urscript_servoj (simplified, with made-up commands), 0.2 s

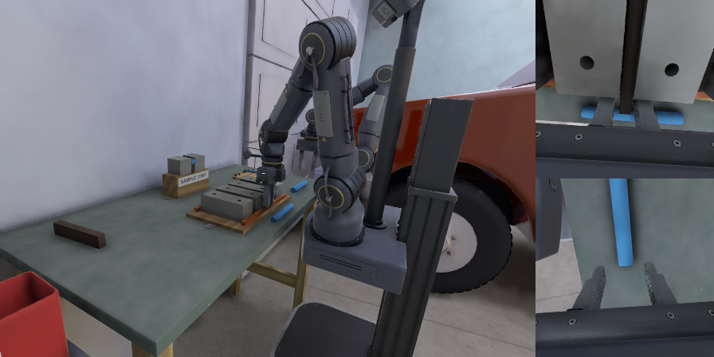R joints 0 -5 -4 128 -13 57 -86, 292 -238 905, 0 16 -99, 100 -1 0, 47. L joints -9 9 12 134 -28 48 42, 287 153 862, 0 0 -100, 0 -100 0, 21. Torso joints 424. Base. Camera -53 894 1167, 41 -87 -27, -89 -44 7
right: servoj([0.0006, -0.0886, -0.0665, 2.2372, -0.2340, 0.9924, -1.4989])
right: rq_move(147)
left: servoj([-0.1657, 0.1517, 0.2031, 2.3388, -0.4881, 0.8437, 0.7283])
left: rq_move(207)
set_torso([0.424])
set_base([0.000, 0.000, 0.0000])

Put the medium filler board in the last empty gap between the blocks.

left: servoj([-0.1652, 0.1485, 0.2036, 2.3400, -0.4866, 0.8433, 0.7261])
left: rq_move(195)
